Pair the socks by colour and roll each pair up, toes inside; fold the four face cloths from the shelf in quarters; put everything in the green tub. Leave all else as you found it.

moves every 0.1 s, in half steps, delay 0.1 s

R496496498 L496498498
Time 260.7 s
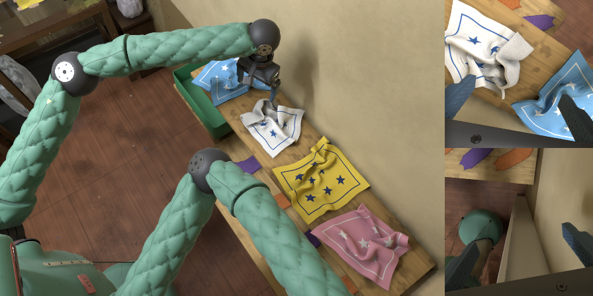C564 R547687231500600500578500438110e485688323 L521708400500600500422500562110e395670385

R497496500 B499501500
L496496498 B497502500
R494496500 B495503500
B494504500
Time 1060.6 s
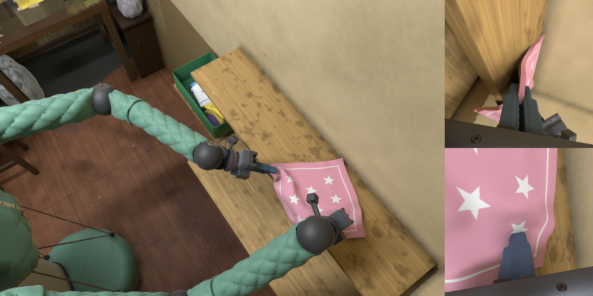C564 R582740306556576532566436538000e459773244 L536737344594531488531405496003e381746419

R499500538500492500500 L485496516
R500500540500490500500 L485496516500498500500
R500500540500490500500 L485496516
R499500538500490500500 L485496516
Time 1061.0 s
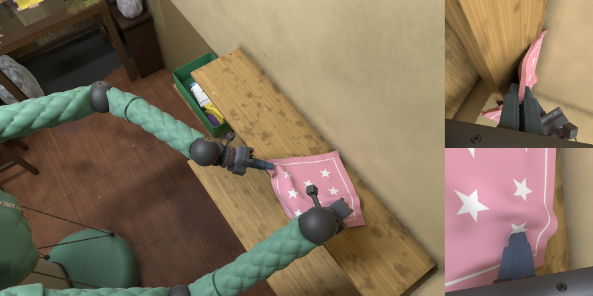C564 R582740313553577536564436542000e460771247 L533737347594531489531405496003e379747422

R499500538500492500500 L485498516
R497500539500492500500 L485498516
R496500541500490500500 L485496516
R496500541500490500500 L486496517500498500500
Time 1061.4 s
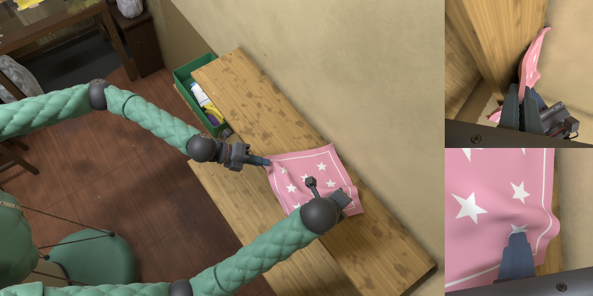C564 R582740321551576539561436546000e461769251 L531737350594531489531405496003e376747425

R496500541500490500500 L486498517
R496500541500490500500 L485498516
R495500544501490502500e504484539 L485496516
R495500546501490502500e504484541 L483496517
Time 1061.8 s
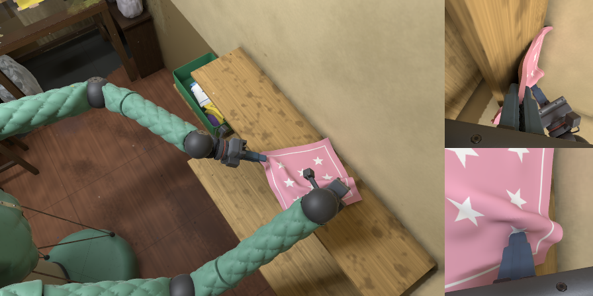C564 R582740329549576542557435551000e462767255 L528737354595531490531405497003e374748428

R493500553500488500500e504482541 L481496521500498500500
R492500552500488500500 L481498521
R492500549500490500500 L483496517
R493500543500490500500 L485496516
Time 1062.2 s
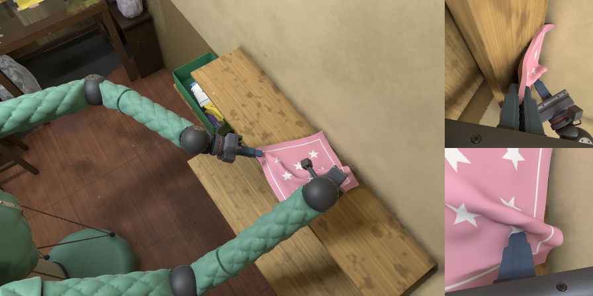C564 R582740339545576546553435555000e462765261 L525737358595531491531405497003e371748431

R492500536500492500500 L488496513
R494500524 L491496511
R495500512500498500500
L496496501
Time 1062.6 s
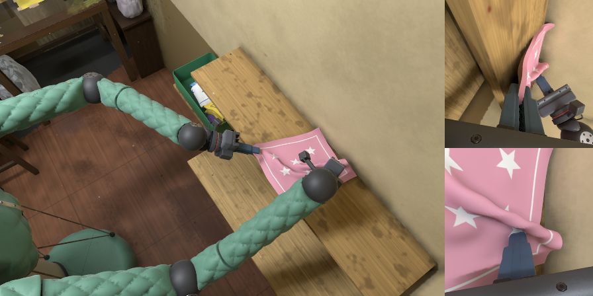C564 R581740345543576548551435557000e463763265 L523737361595531491531405497003e368748434

hold
hold
R496492501
R496484501
R495470497
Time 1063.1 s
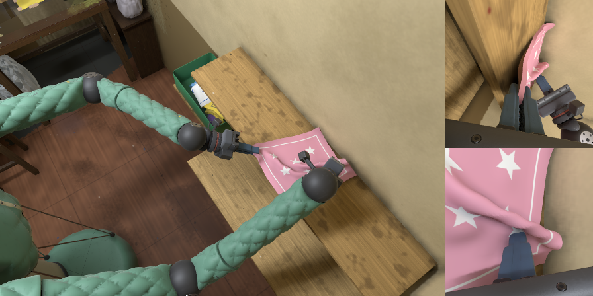C564 R581739345543576548551435557000e463763265 L523737361595531491531405497003e368748434

R492460494
R491462489502500499500
R489470491503500497510
R487480488503500497506
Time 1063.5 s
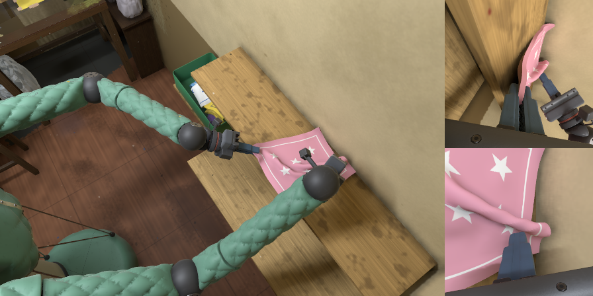C564 R580734344543576549550435557000e464761265 L523737361595531491531405497003e368748434

R481486484503500497507 L497498500
R475492477505500496500
R468492472506500495500e485530489
R461492465508500493500
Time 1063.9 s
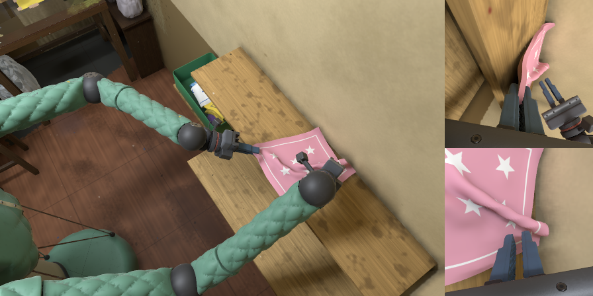C564 R576731340545573551549432555010e462766260 L523737361595531491531405497003e368748434

R456490461508500493510
R452492457508502493500
R451492455509502492500
R448492455511502491500e468548472
